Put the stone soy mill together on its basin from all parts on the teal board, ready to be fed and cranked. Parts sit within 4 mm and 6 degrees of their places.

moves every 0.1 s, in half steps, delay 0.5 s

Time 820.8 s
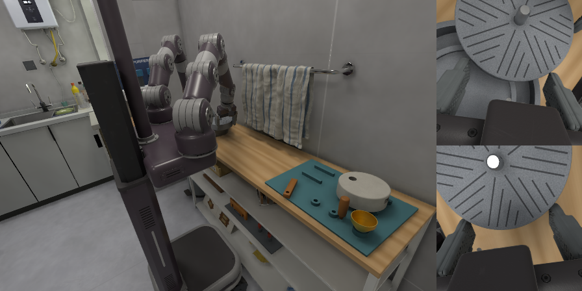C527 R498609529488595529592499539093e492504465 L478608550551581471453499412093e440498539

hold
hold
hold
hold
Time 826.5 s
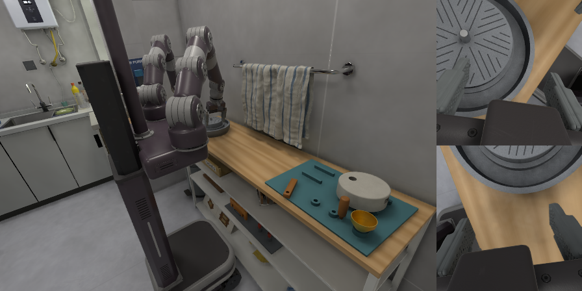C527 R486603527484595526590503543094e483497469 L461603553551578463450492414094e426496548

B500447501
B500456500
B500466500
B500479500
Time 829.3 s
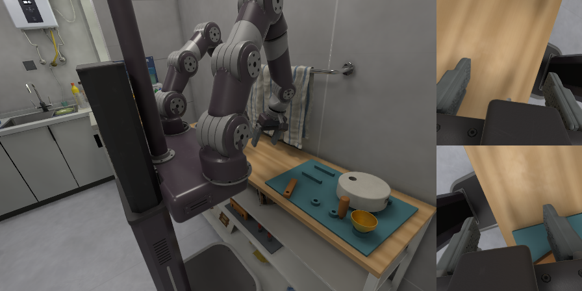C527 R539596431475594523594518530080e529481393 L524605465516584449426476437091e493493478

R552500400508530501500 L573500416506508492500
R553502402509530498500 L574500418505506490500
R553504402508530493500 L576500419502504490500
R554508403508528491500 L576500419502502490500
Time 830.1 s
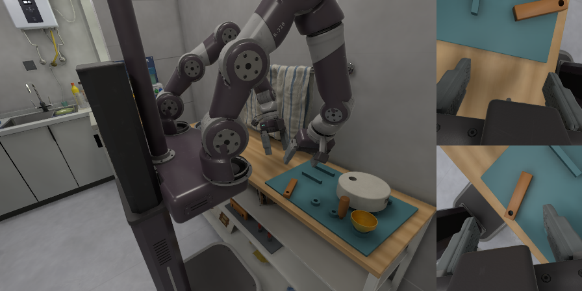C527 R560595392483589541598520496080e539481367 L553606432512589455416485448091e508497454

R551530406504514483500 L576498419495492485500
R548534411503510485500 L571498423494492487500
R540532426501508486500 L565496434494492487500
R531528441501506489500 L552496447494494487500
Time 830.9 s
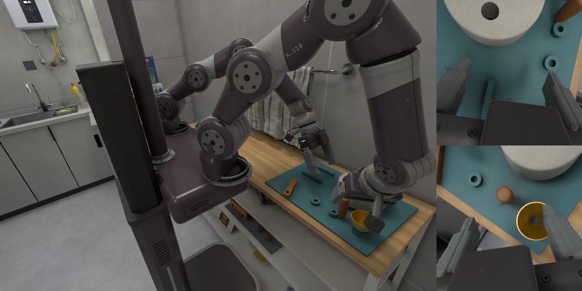C527 R582604352511585552596505471080e547492338 L584607398527585455417497444091e518510433

L500498500
hold
R497498500
hold
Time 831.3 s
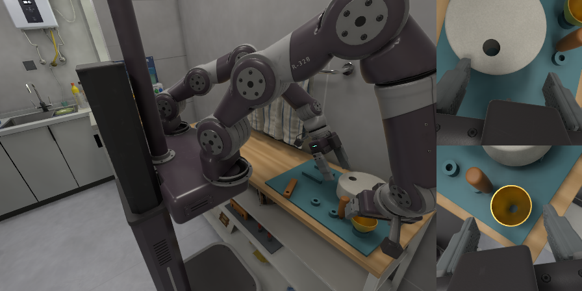C527 R586608345516583553595501469080e549498331 L590607391532583454418500443091e520515429

R496498501 L497498503
R495498504
L497498503
hold
hold
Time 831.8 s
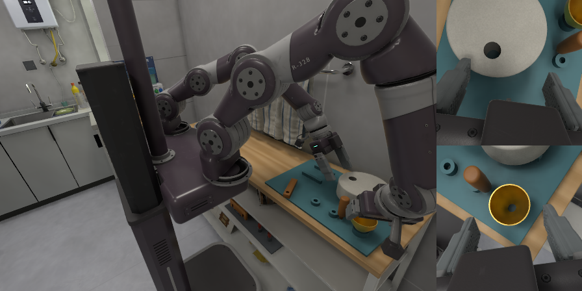C527 R586608344517584552595501469080e550498330 L591607391533582454418500443091e520515429

hold
R500504506
R501512510
R506528519
R508538525
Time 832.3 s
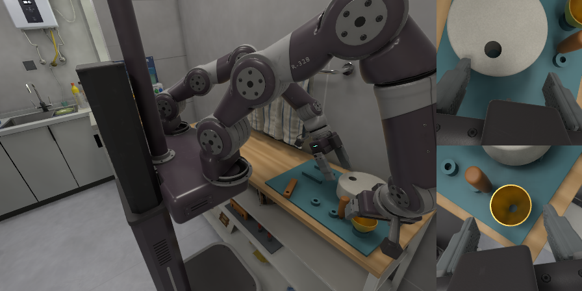C527 R586608345517584552595501469080e550498331 L591607391533582454418500443091e520515429

R508540528499500498500
R505534522
R502520514
R501508507
hold
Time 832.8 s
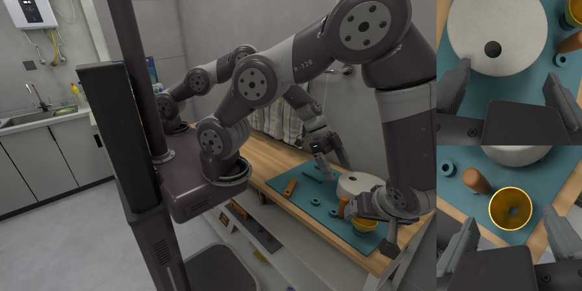C527 R587611347516584552595501469080e552500331 L591607391533582454418500443091e520515429

hold
R497498500
R497498500500500500475
hold
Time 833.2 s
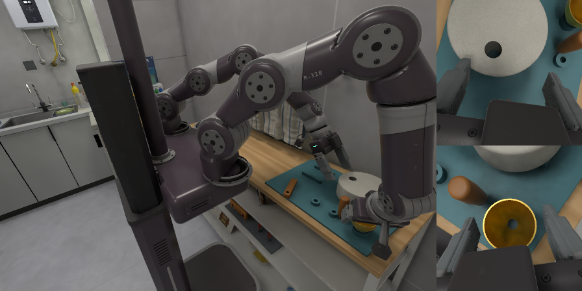C527 R588619351517584552595500469080e556506332 L591607391533582454418500443091e520515429

hold
hold
hold
R498498501500500500495
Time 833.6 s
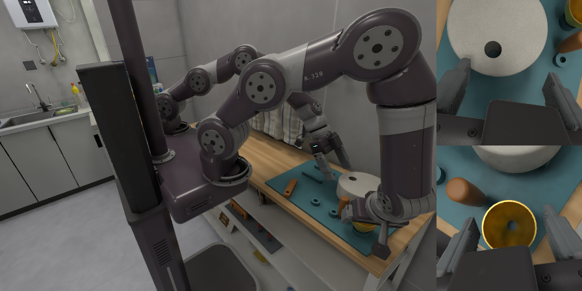C527 R588619352517584552595500469079e557506332 L591607391533582454418500443091e520515429

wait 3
R496492501
R496482501
R493462501500496500500
R486442502500490500500
R478420505500482500500
R476406512502476499500
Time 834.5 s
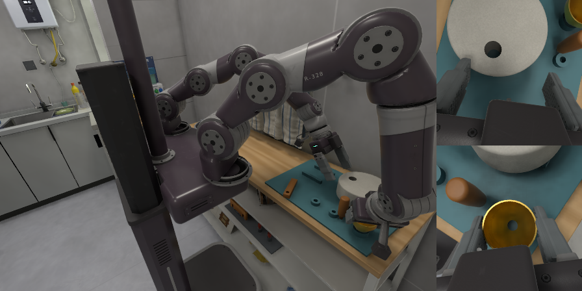C527 R589619352517584552595500469059e557506333 L591607391533582454418500443091e520515429

R478402527503470500500
R484408540501468502500
R495426559501466502500
R511450577501466502500
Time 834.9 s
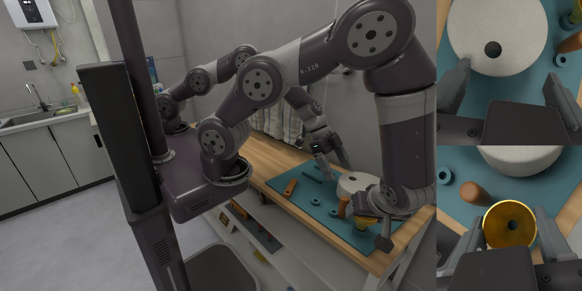C527 R587613352515584552596500472059e553500334 L591607391533582454418500443091e520515429

R527482587501466502500
R541508591503466500500
R549526587503468500500
R552538579502470499500
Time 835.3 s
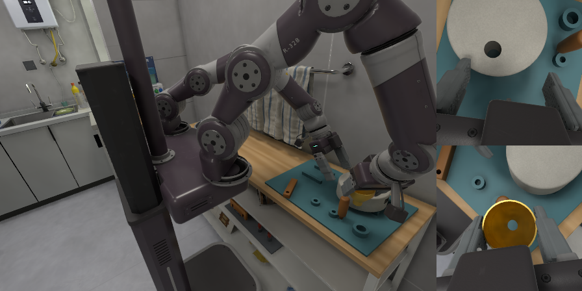C527 R583592358504584554600500494059e544486344 L591607391533582454418500443091e520515429

R545542564502474499500
R537538550502480499500
R525528532502488499500
R513520518500494497500
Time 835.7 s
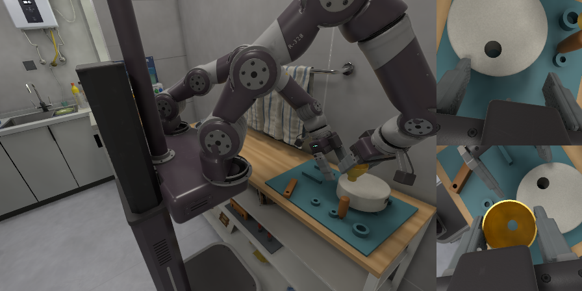C527 R589589374490584554599501516059e550488352 L591607391533582454418500442091e520515429

hold
R500502503
hold
hold
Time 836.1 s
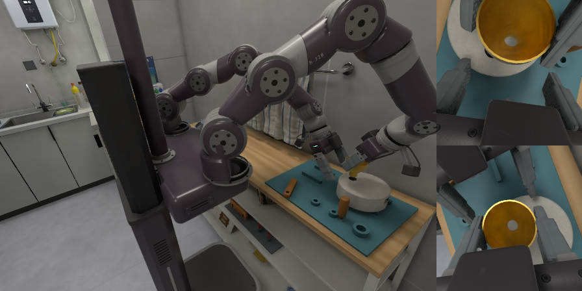C527 R599597387479583551594502534059e561500360 L591607391533582454418500442091e520515429

hold
R498500501
R497506503
R497512503
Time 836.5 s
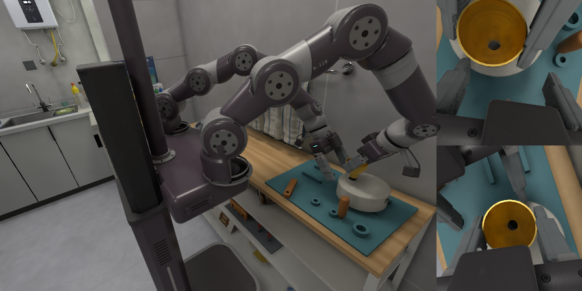C527 R601600390479584551593501537059e564502361 L591607391533582454418500443091e520515429

R497514503
R497516503
R497520503
R497520500
R497514500
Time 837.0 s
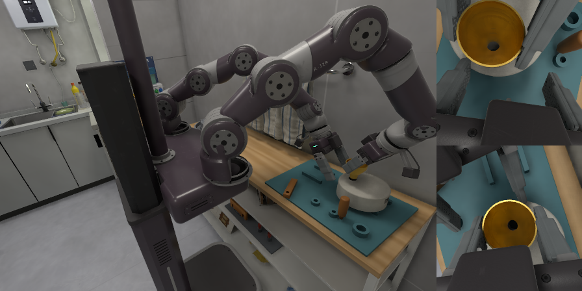C527 R601601390479584551593501537059e564503361 L591607391533582454418500443091e520515429

R497506500
hold
R497500500
hold
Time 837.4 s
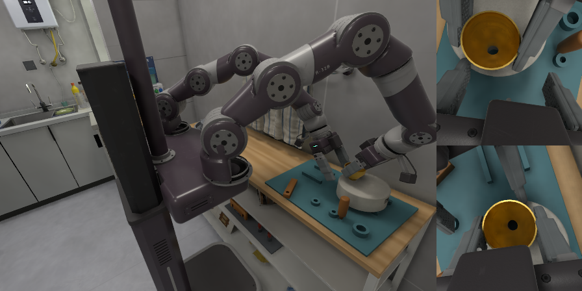C527 R601605391479583551593501537059e566506361 L591607391533582454418500443091e520515429

hold
hold
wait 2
R498498501
hold
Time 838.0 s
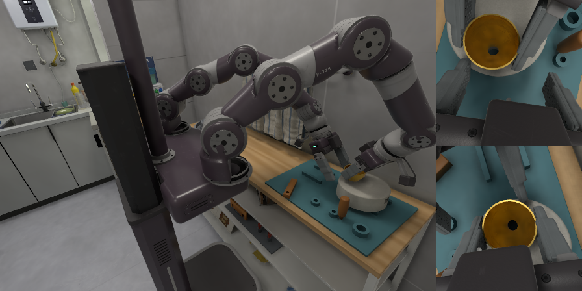C527 R601607390479583551593501537059e566507361 L591607391533582454418500442091e520515429

R497498500500500500521
R497498500
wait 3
R497496500
R499494498
R502490490
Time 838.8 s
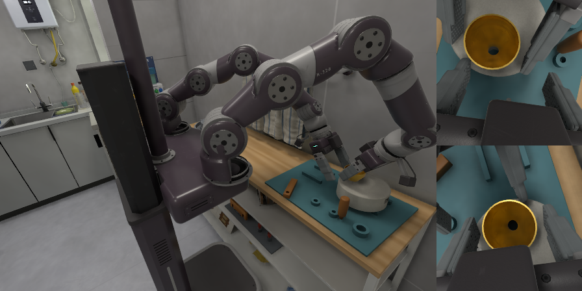C527 R601607390479583551593501537080e567507361 L591607391533582454418500442091e520515429

R506486476502502499500
R512480458502506499500
R519480442502508499511
R525488428503510500500
R526500423503512500500
R523508428503510500500
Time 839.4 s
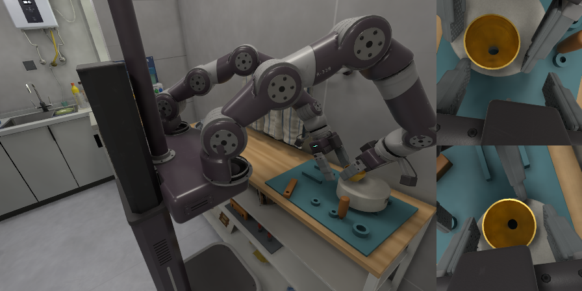C527 R601606389479583551593501537080e566507361 L591607391533582454418500443091e520515429

R517514443501508502500
R511514464500506500500
R504512480500504500500
hold
